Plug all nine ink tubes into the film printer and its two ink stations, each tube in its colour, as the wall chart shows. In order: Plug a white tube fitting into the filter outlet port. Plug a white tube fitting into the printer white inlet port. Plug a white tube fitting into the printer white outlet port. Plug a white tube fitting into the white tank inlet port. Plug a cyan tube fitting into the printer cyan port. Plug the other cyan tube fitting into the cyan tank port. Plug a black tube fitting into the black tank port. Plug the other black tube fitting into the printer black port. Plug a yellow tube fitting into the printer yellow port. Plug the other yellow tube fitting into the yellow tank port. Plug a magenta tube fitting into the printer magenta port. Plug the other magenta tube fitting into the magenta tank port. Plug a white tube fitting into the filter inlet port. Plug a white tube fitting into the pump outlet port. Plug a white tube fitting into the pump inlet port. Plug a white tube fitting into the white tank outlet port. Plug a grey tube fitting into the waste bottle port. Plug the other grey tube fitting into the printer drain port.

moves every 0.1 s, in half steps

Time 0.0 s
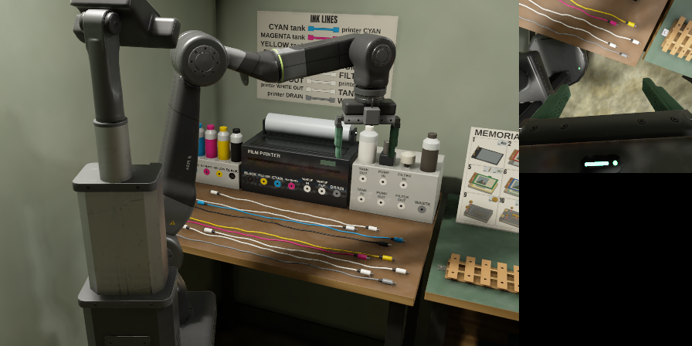C522 R560602531500600500600500501110e468543516

R497498500500500500460
R499504507503502500460
R501514514506506500460
R503532530508512500500
R505550548514518499460
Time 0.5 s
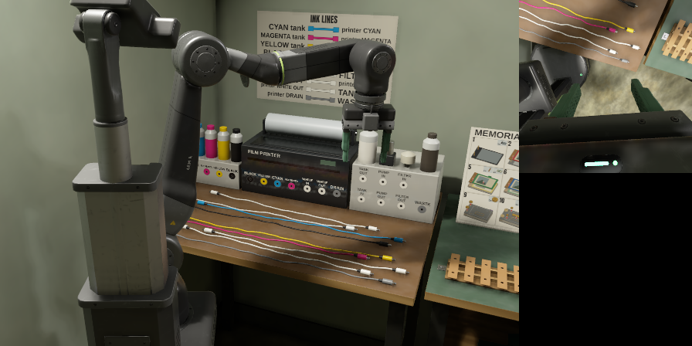C522 R561607536500600505600500495065e469544517

R509562562518524498460
R509568565521526497460
R510568566522526496479
R513568566522526493500
R513568566521526492500
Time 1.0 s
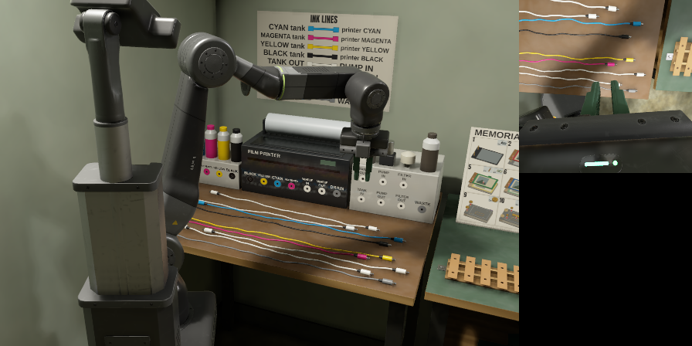C522 R564626554507597523596500471016e472545520

R512568565521526492500
R513568566521528492500
R513568566521528489500
R513566563519526488500
R513562560518524489500
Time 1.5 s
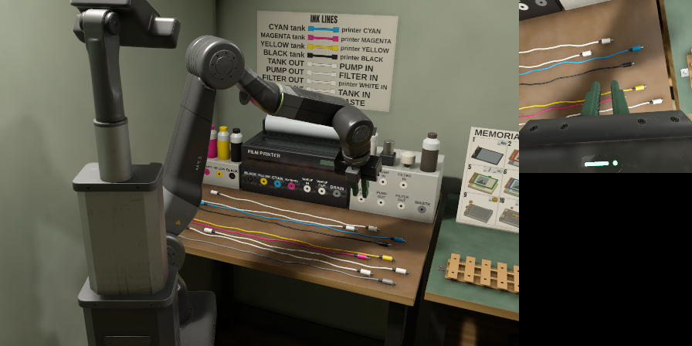C522 R568644571522590537586500449016e476547525

R510550549517520491500
R506534532510514492500
R504516517505508494500
hold
hold
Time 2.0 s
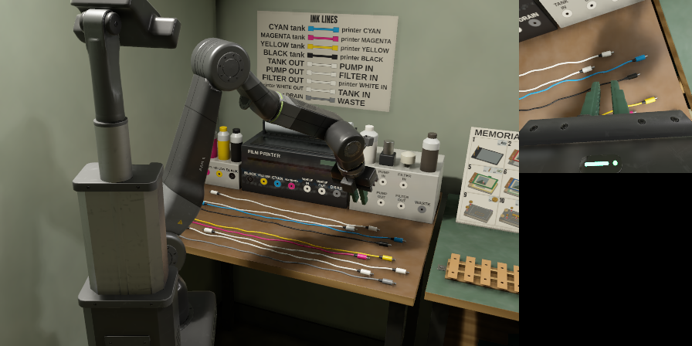C522 R570651578530587540581500441016e478549529

hold
hold
hold
R497498500
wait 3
R500500500500506500500
R502502504500512500500
R508506510500522500500
R511510512500530500500
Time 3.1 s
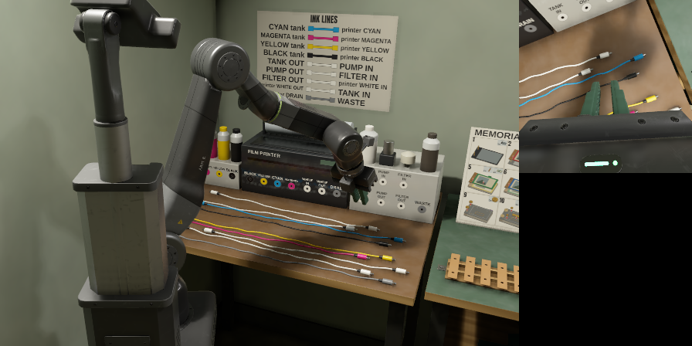C522 R571651578533587537575500434016e478549530

R511512515500536500500
R511512515500538500500
R512512516500538500500
R514512515501538499500
R512512514500538497500
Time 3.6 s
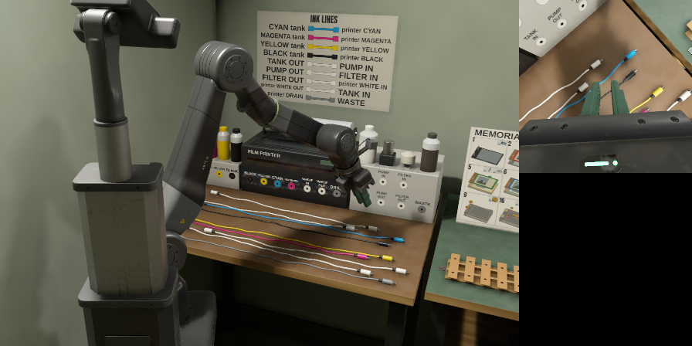C522 R574655583543587524548500412016e480551537

R511510512500538500500
R509512514500538500500
R511512512501538499500
R511512515501536499500
R511510512500538500500
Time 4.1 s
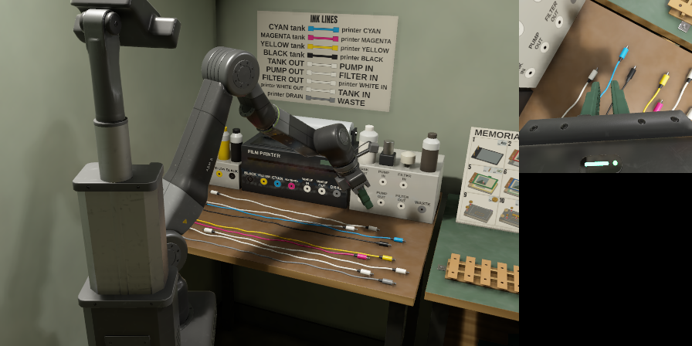C522 R578659587549587508515500401016e483556544

R511512512500538500500
R509512514501538499500
R508512512500538500500
R508512512500536500500
R509512514499536499500
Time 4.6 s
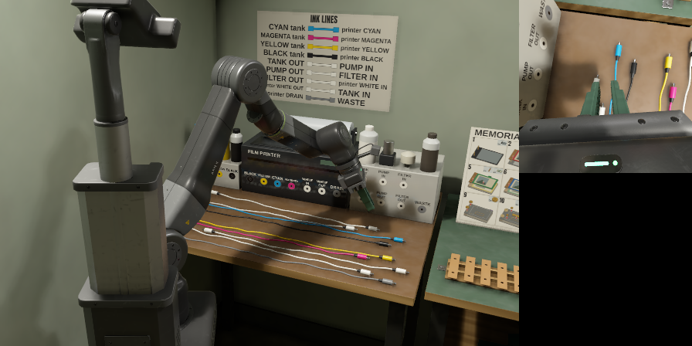C522 R581662590549587490480500402016e488562553

R508516512499538499500
R509530517501536499500
R509542519501530499500
R507544517500518500500
R503536511
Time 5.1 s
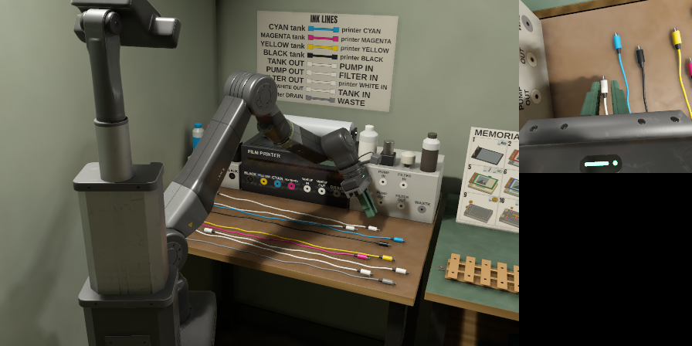C522 R583671595544587476453500412016e494573563

R502520504
hold
hold
hold
hold
R498506496
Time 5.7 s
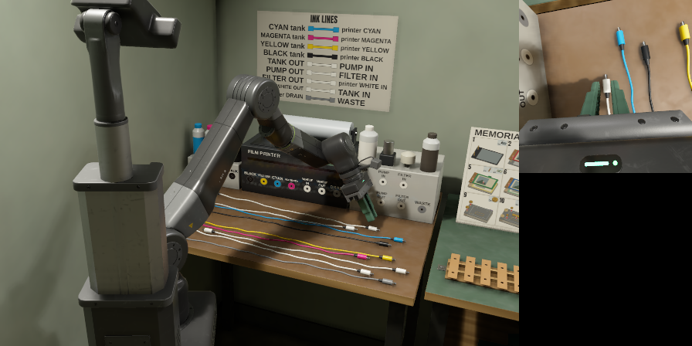C522 R584674596544587476453500412016e495575564

R498516496
R498524496
R499526499
R499524499
R499518499
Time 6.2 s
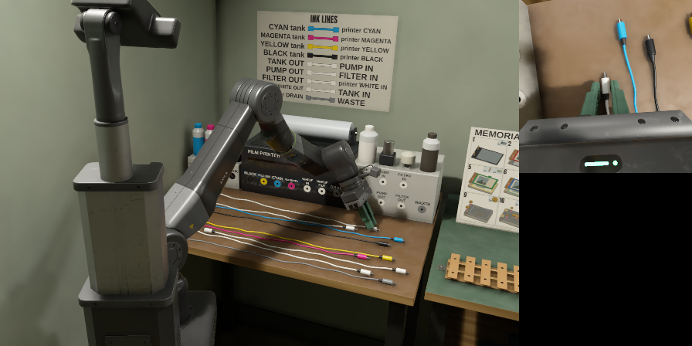C522 R584681596544587476453500412016e497577565

hold
hold
R497498497500500500484
hold
R499498499
hold
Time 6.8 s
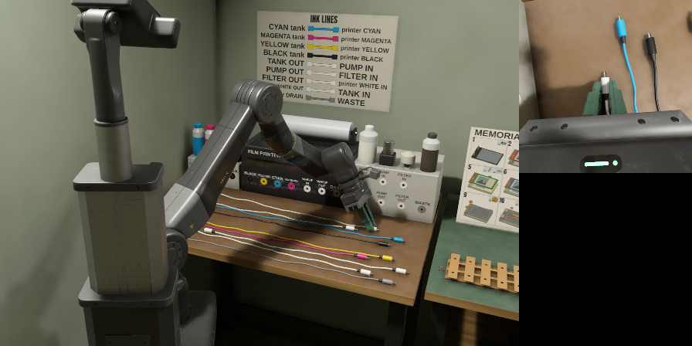C522 R584682595544587476453500412012e497578566

hold
hold
R499482499
R499464499500498500500
R501448499500488500500
R507442498500476500500
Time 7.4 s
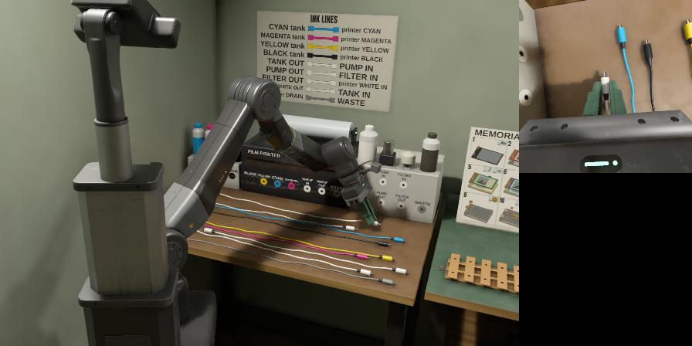C522 R584675596545587478456500410011e496575564

R510450498500468500500
R510462501501464499500
R513474501501464499500
R514482499500464500500
R516488501500462500500
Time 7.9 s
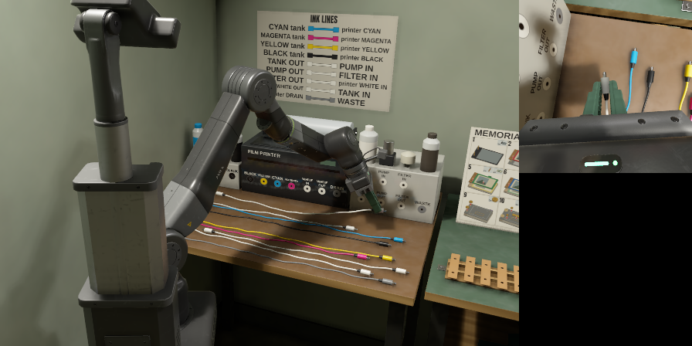C522 R588666596550587493487500401011e493568557

R514494502500462500500
R516496501500464500500
R516498501501464501500
R516498501501462501500
R516496501501462499500
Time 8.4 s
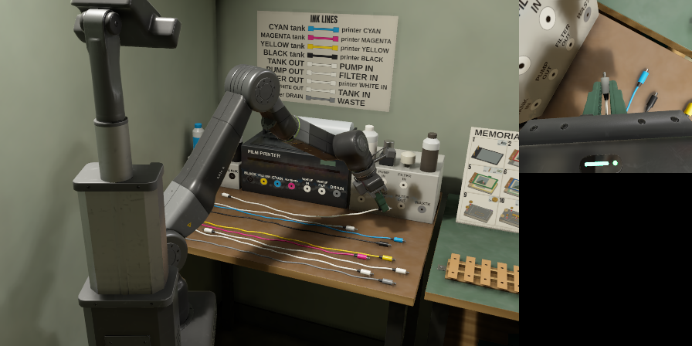C522 R592666597548587511522500403011e495567552

R516496501501462499500
R514498499500462500500
R513498501500462500500
R514498502500464500500
R513498501500464500500
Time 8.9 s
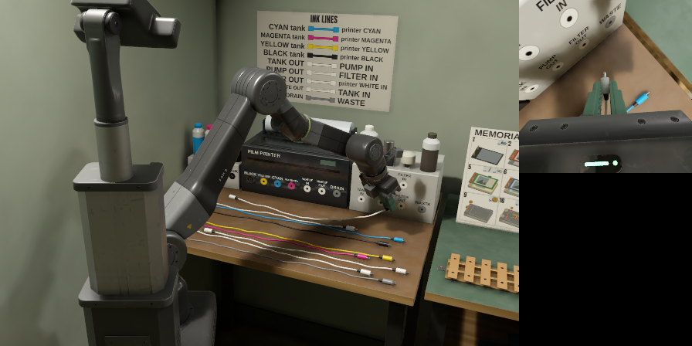C522 R597666597542586527554500416011e499567549

R513498501500462500500
R514498499500462500500
R513500501500462500500
R513506506500462500500
R513514512500462500500
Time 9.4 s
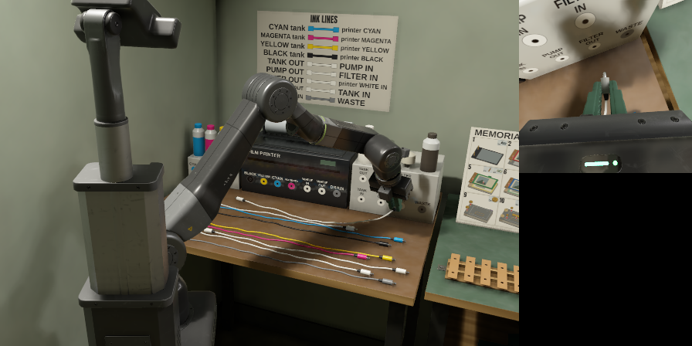C522 R601666598530587540580500440011e506571546

R512524519500464500500
R511526526500468500500
R511518529500480500500
R511508526500492500500
R505500515
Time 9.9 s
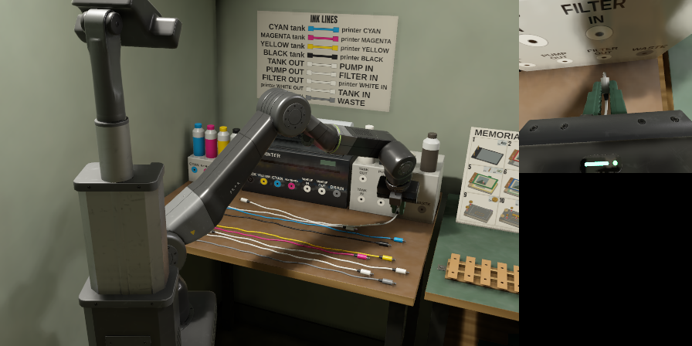C522 R604672604520587546591500459011e513580549

R500498506501498499500
hold
R499498499500500500500
hold
hold
R503498506
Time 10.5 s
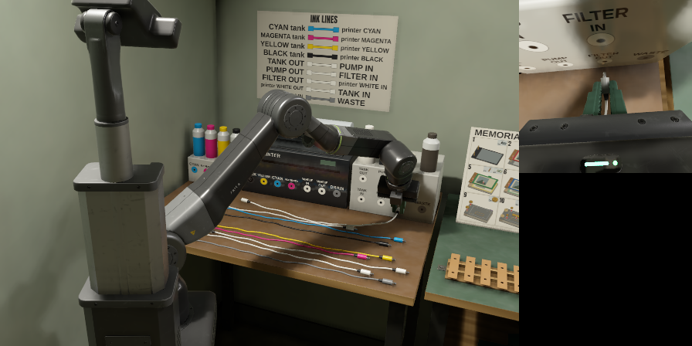C522 R605672606520587546592500460011e514581550

R508498515
R508498518
R507498517
R506498514
R505498515
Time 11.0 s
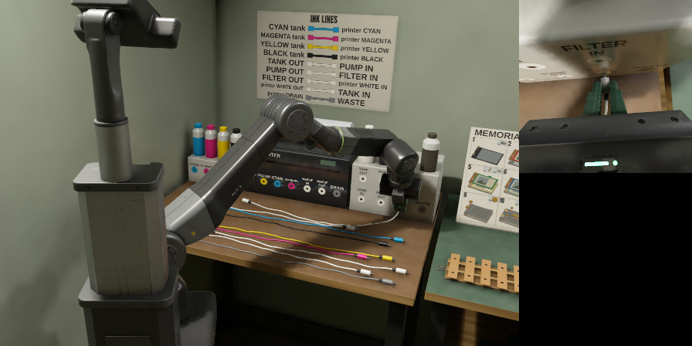C522 R607672610519587546592500460011e515584552

R505498518
R507498519
R507498517
hold
R500498503
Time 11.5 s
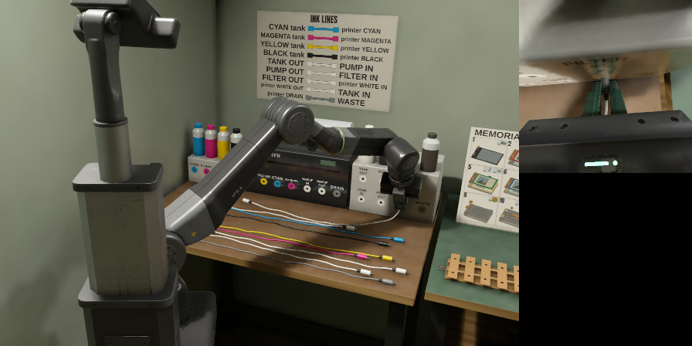C522 R608672612519587545592500460011e516586553

R497498497
R496498496
hold
hold
R497498497500500500510
hold
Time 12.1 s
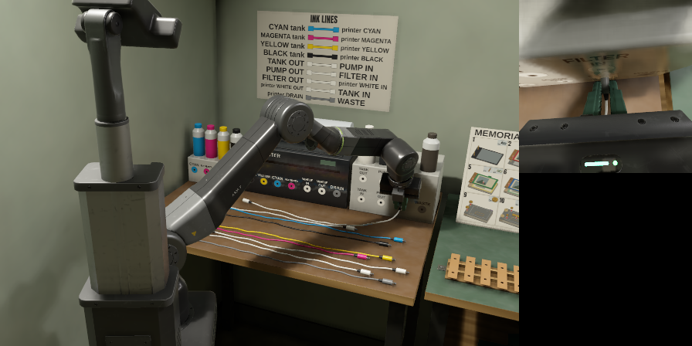C522 R608672612520587546592500460011e515585553

hold
hold
hold
hold
R494486489
R486472482500498500494
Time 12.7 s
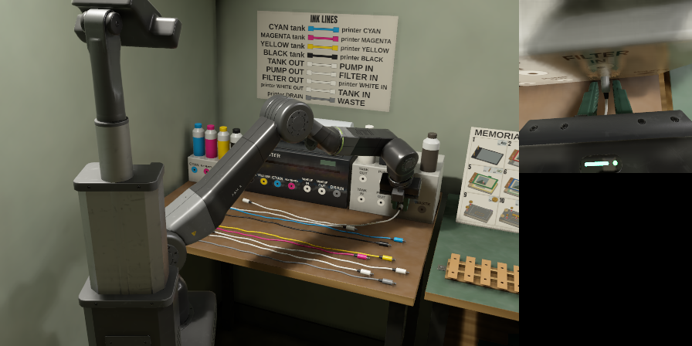C522 R607671611520587546592500460021e515584552

R463454478500492500500
R437448481500484500500
R414460500500476500500
R399482522500470500500
R394496534499466501500
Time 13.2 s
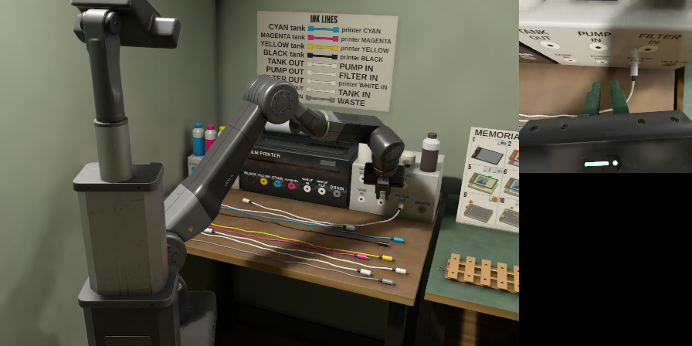C522 R590662610513586549597499476015e504571548

R393498535499466501500
R394498534500466500500
R394498534501466501500
R394498534501464501500
R395498532499464501500
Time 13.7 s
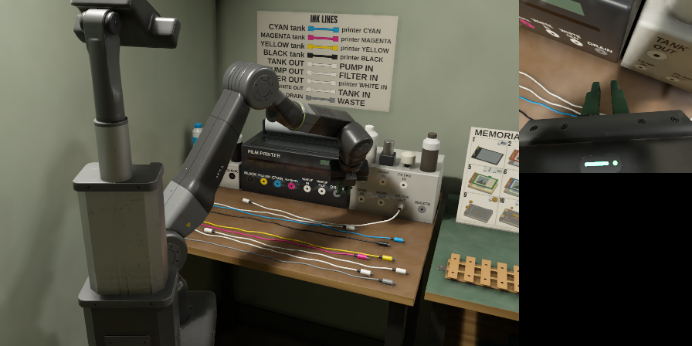C522 R561662619496586550600500508015e493564550

R394498534499466501500
R394498534500466500500
R395498532500466500500
R394498531501466501500
R394498531501466501500
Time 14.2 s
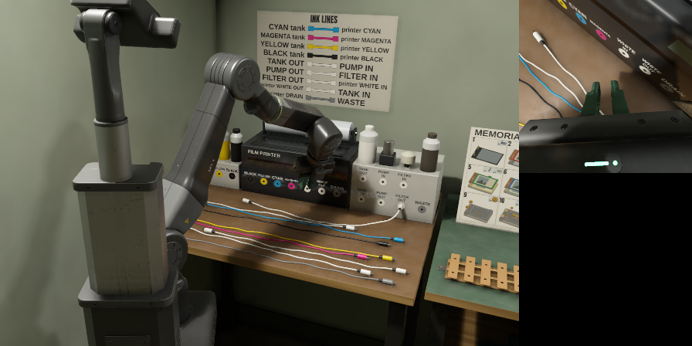C522 R533662628481587546592500539015e482560553

R397498531500466500500
R395500532499466501500
R395502532500464500500
R398510532500464500500
R403520533501464501500
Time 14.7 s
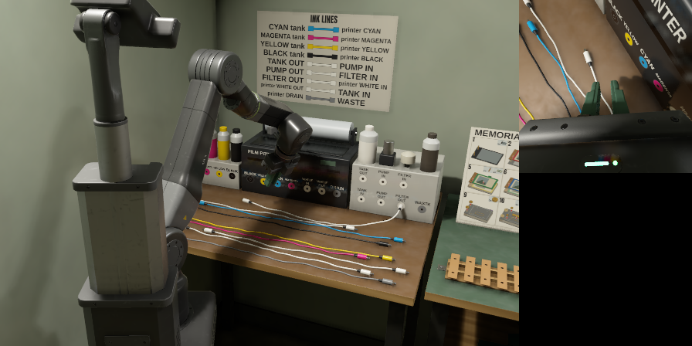C522 R505663637467587537575500567015e473559559

R411532536500466503500
R424542531500468500500
R452542521500478500500
R478532510
R494516500501498501500
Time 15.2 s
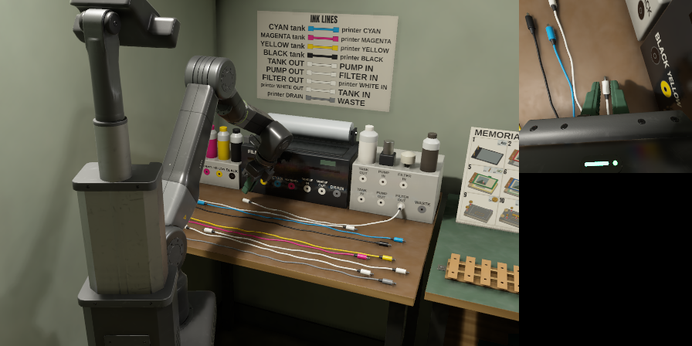C522 R489673644459587528558500582015e470564568

hold
hold
R499498499
R499500499
R499508499
R500516497
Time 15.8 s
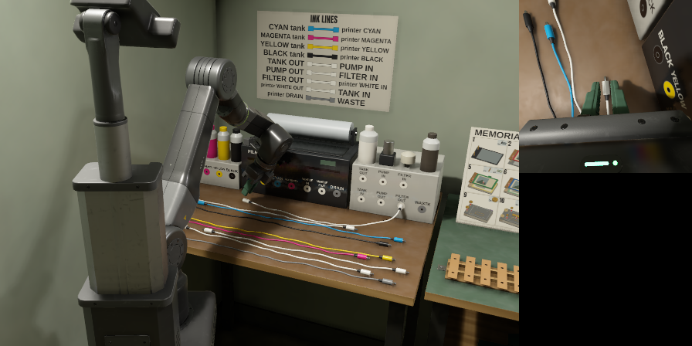C522 R489675644459586529557500582015e470565569

R500522497
R500526497
R499524499
R499518499
R499508499
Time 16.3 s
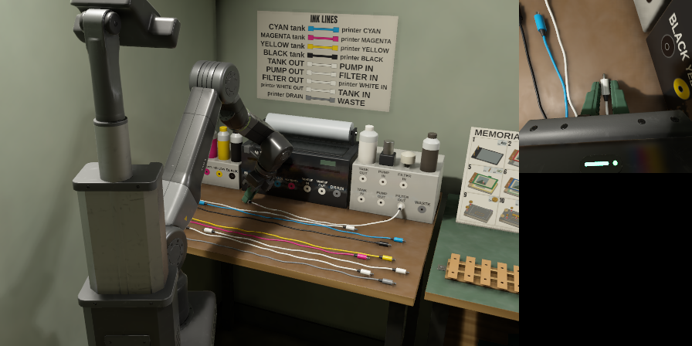C522 R489681644459586529557500582015e472567572

hold
hold
R500498497499500499485
hold
hold
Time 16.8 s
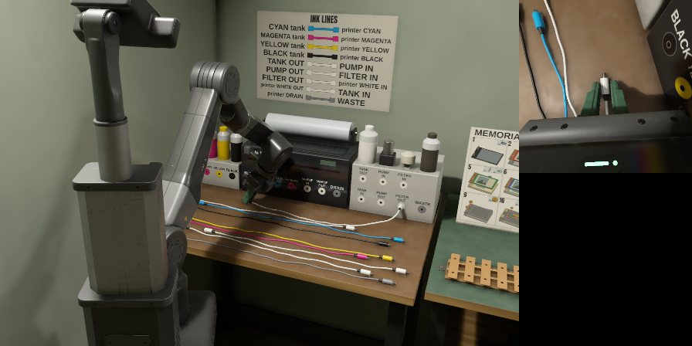C522 R490682644459587528557501582015e472568572

hold
hold
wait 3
R497484497
R498466496503502500500
R505446488501512499500
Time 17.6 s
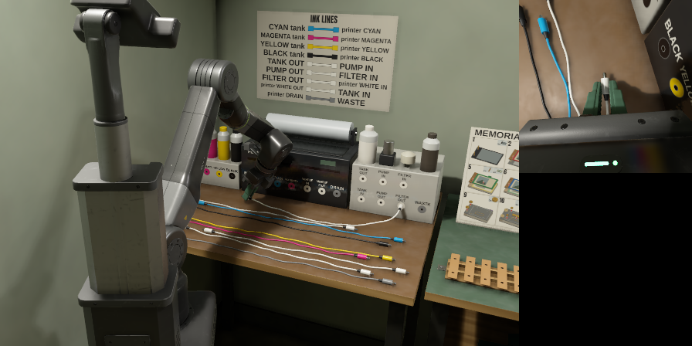C522 R490677644460587530559500581012e471566570

R515438481500524500500
R521446476500532500500
R529460477500536500500
R536474478500536500500
R541484481500536500500
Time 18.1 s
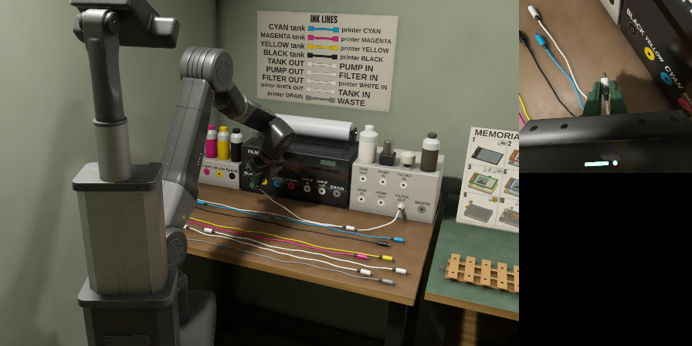C522 R498666638470586540581500559012e468557559

R544492484500538500500
R547496483500538500500
R549498485500538497500
R549500485500536497500
R547498483500536500500
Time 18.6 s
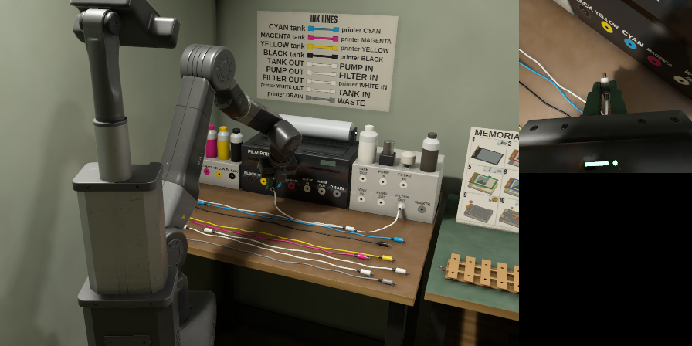C522 R511666635486587548596500528012e470555554

R549498482500538500500
R549498482501538499500
R550498483501538499500
R549498485500538500500
R546500485499536499500
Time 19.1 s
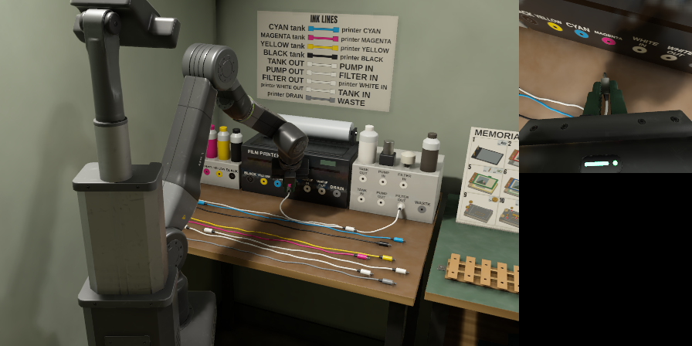C522 R523666631501586550600501496012e471554552

R543504488499536499500
R541508496501538499500
R532516513501536499500
R521522524499530499500
R513518530499520499500
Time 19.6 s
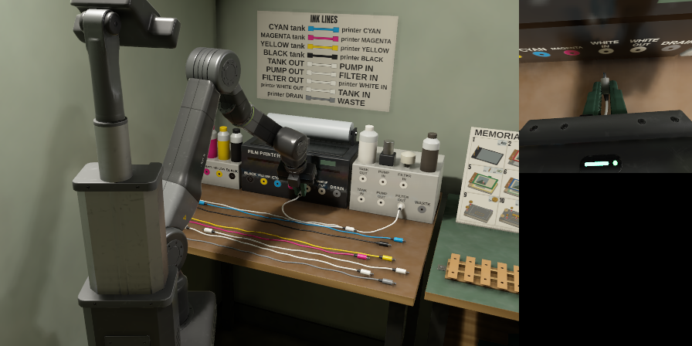C522 R534670633518587546593500463012e472557556

R510508528501510499500
R505500515
hold
hold
hold
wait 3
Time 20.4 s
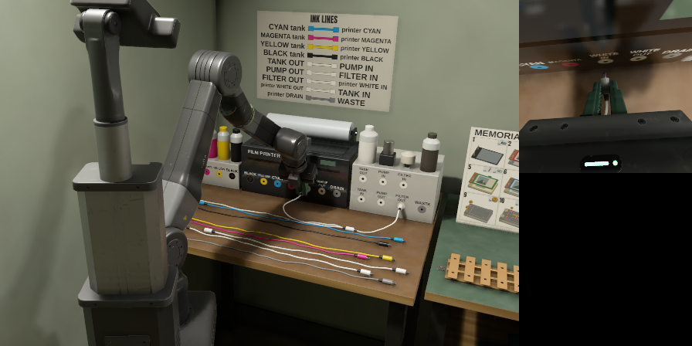C522 R535671636520587546592500460012e473559559

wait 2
R504498504
R511498512
R511498518
R508496518500500500500
R505496515
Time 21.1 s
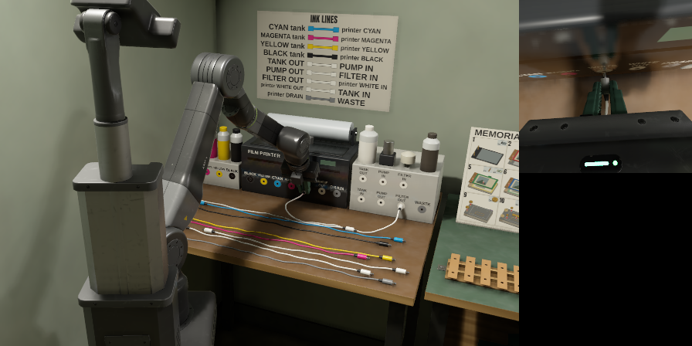C522 R537671639520587546592500460012e475561562

R506498514
R507498517
R508498518
R507498517
hold
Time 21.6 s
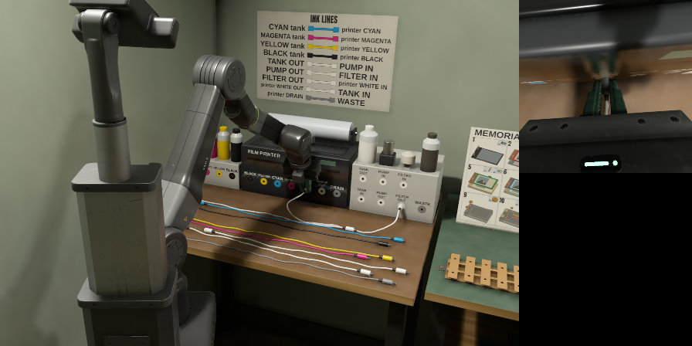C522 R538671642519588544592500460012e475563563

R499498501
R498498496
R497498494
hold
hold
R497496494500500500510
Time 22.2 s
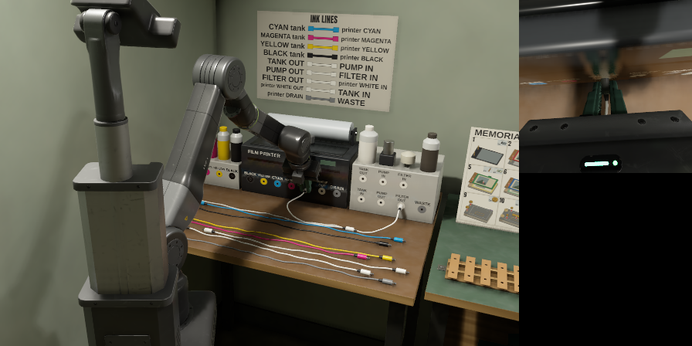C522 R538671642520587546592500460012e475562563

hold
hold
R497496497
hold
hold
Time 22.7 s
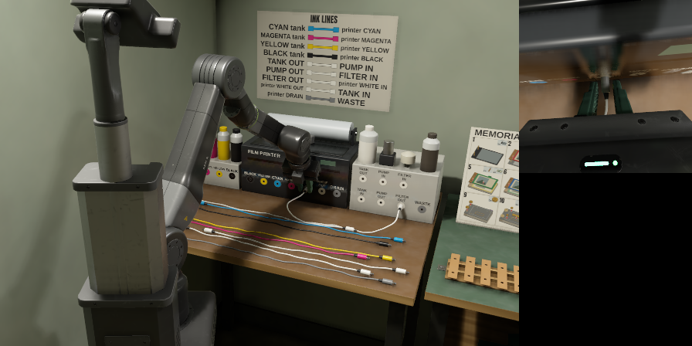C522 R538671641520587546592500460022e475562563

R499498499
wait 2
R494484489
R485468478500498500494
R462452471500490500500
R438450473500480500500
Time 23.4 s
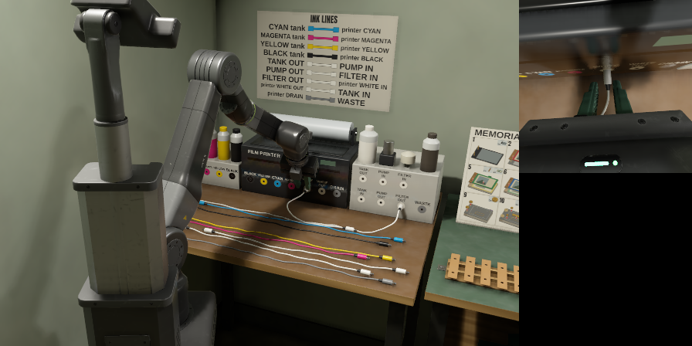C522 R534665638518587546593500463022e472558558

R420464490500470500500
R415486507500464500500
R413498516500460500500
R413498516500460500500
R413498513500460503500
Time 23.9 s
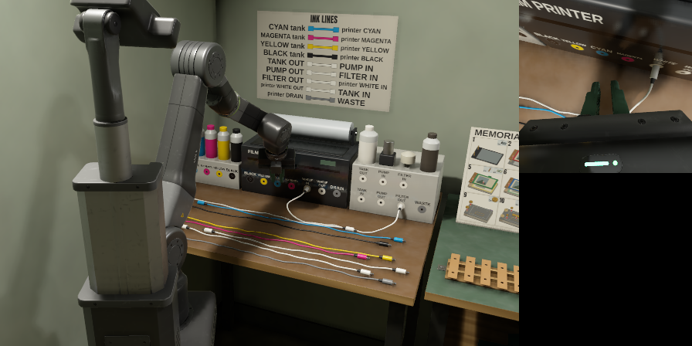C522 R514661639505587550600499491016e464553553

R413498513500462503500
R413498513500462500500
R413498513500460500500
R414498511500460500500
R416498513501460501500
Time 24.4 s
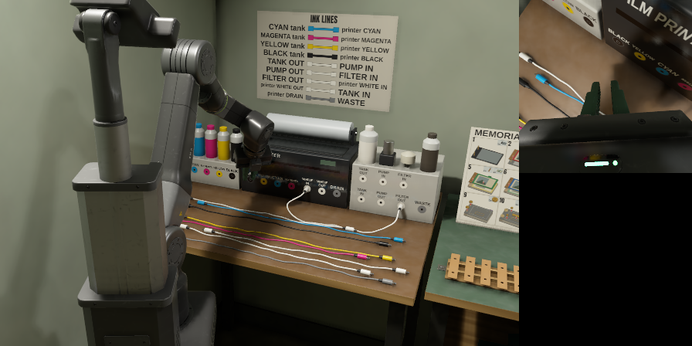C522 R489661643485587547595499531016e458552553

R413498513500462503500
R414498511499462501500
R414498511500460500500
R416498510500460500500
R416502510500462500500
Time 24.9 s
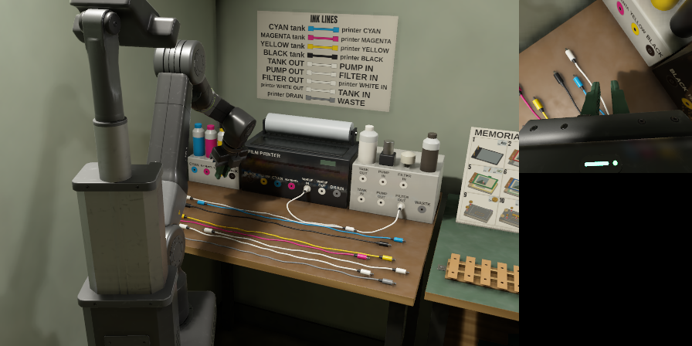C522 R466661647469587539577500563016e453553557

R418506510501462501500
R421512510501462501500
R424520510500462500500
R428534511499462501500
R438544509499464501500
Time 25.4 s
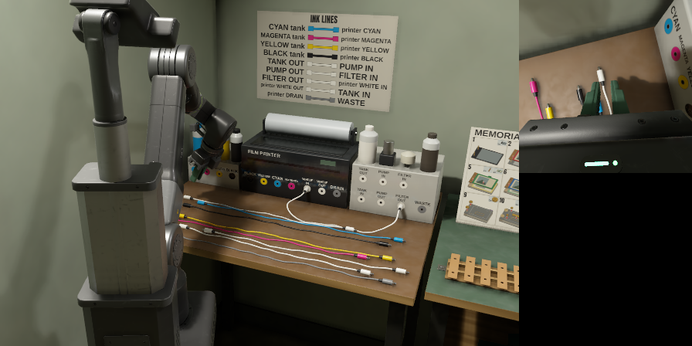C522 R445666650457587525550500586016e447557565

R461546505500476500500
R480538501501488501500
R494520497501496501500
hold
R500498497
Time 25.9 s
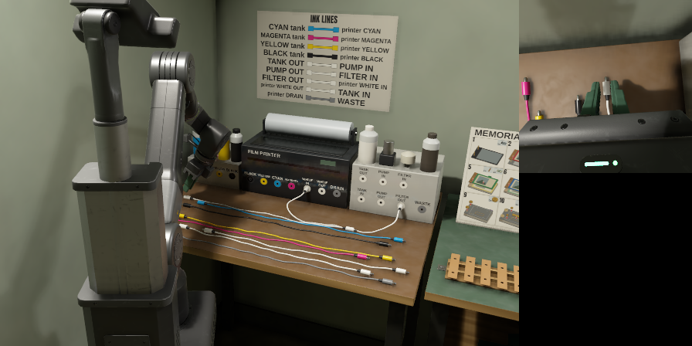C522 R439674651454586520539500592016e446561571

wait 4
R500500500
hold
hold
hold
R503508497
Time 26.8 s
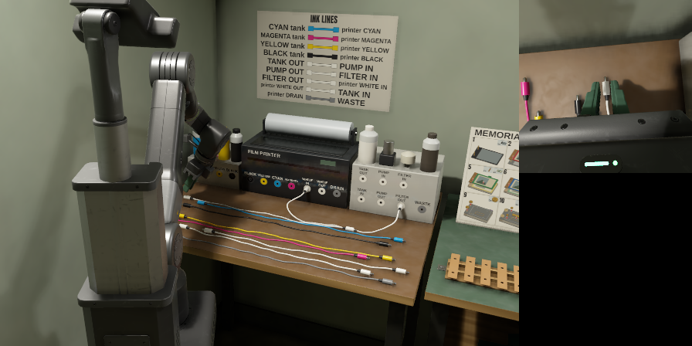C522 R439674651454586520540500592016e446561572

R503516497
R503524497
R503524497
R501522499
R500518497500498500500
